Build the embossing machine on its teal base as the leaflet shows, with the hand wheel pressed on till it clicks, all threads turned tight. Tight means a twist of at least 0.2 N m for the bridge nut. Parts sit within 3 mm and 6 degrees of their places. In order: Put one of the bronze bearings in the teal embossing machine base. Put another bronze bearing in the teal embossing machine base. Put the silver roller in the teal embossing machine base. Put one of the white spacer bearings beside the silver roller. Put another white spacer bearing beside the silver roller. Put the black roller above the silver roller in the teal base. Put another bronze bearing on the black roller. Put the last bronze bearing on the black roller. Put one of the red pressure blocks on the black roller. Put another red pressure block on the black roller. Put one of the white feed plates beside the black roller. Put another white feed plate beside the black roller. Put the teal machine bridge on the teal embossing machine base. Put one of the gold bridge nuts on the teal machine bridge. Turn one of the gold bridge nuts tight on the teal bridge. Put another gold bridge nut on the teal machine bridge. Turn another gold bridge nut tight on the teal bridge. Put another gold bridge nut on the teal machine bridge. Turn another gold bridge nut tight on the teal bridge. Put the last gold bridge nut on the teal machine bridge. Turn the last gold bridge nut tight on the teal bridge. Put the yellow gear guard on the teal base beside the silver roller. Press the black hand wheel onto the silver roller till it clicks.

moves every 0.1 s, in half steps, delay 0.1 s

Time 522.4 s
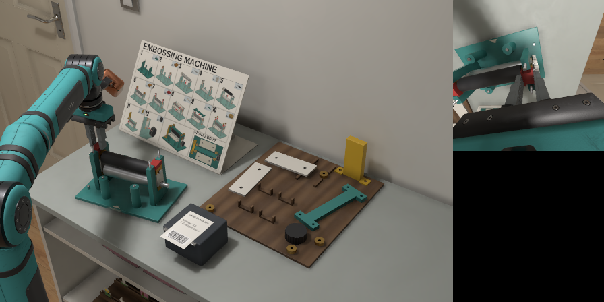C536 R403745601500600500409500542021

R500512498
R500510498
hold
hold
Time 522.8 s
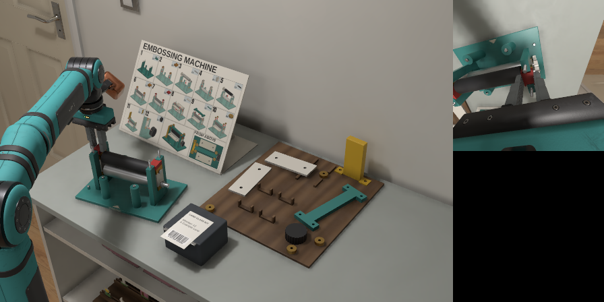C536 R403747601500600500409500542021

R498498498
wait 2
R500498498502498500540
R500498498502498500540
R500498498500500500537
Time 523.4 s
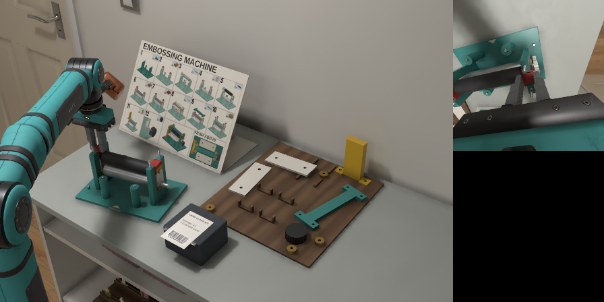C536 R403747601500600500409500542038

hold
hold
hold
R500492498
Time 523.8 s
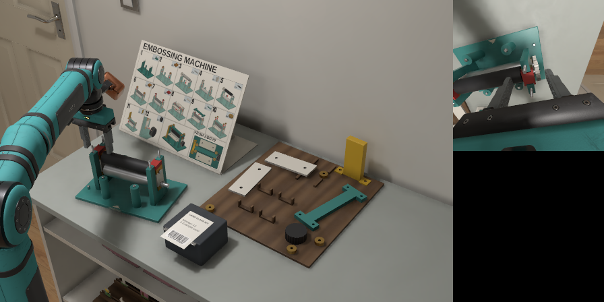C536 R403747601500600500409500542064

R503480497
R519462498500502500500
R542442497
R572432500500504500500
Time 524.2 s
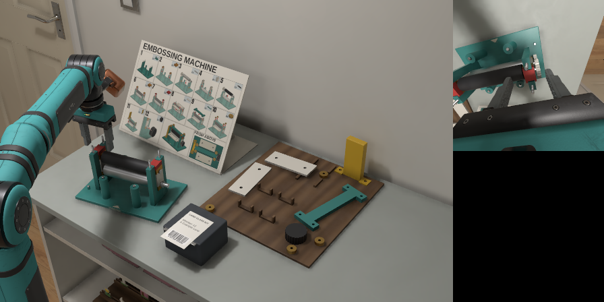C536 R404744601500600500409500542064

R599428497500504500500
R619432498500506500500
R631436498
R636442497500506498500
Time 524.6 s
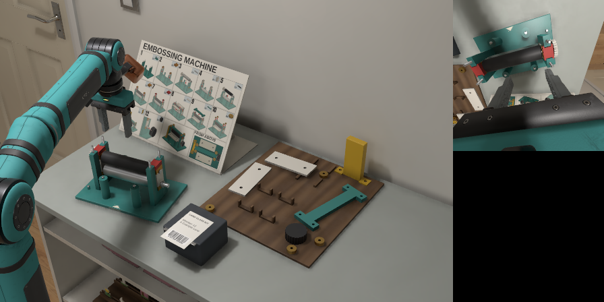C536 R420733601500600500411500545064

R640448498
R640454498498506498500
R642460499
R644466499498506498500
